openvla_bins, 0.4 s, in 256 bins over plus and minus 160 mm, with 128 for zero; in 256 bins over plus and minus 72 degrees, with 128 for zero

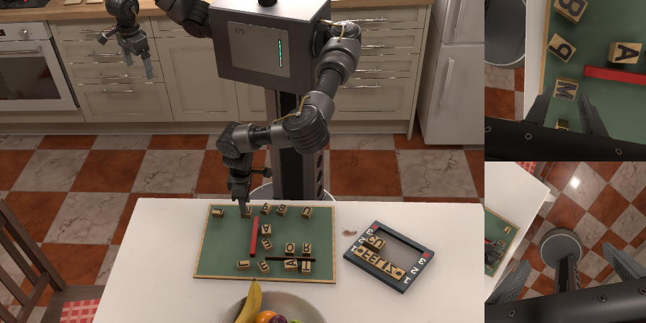R -324 -294 1594, 10 74 66, -66 -45 60, 110. L 9 140 1639, 10 74 67, -18 67 -72, 41. Camera 1999, -10 -74 -66

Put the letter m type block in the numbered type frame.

128 128 128 128 128 128 255 130 139 137 128 128 128 95
